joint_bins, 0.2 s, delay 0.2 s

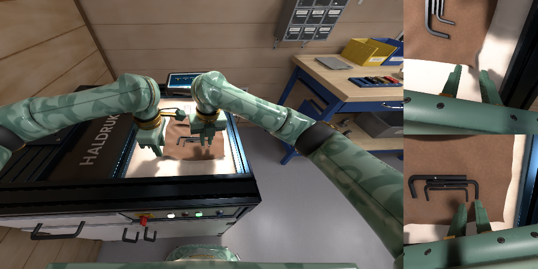R joints 78 12 -68 94 121 -137 117, 467 -16 940, 0 1 -100, 17 -98 -1, 16. L joints 89 39 -80 117 125 -119 26, 428 141 954, 0 0 -100, -100 3 0, 33. Torso joints 294. Base. Head 0 49. Camera 162 0 1327, 66 0 -75, 0 -100 0

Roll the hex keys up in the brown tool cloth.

126 132 130 135 133 122 108 51 127 127 128 128 127 128 128 75 128 128 128 128 128 128
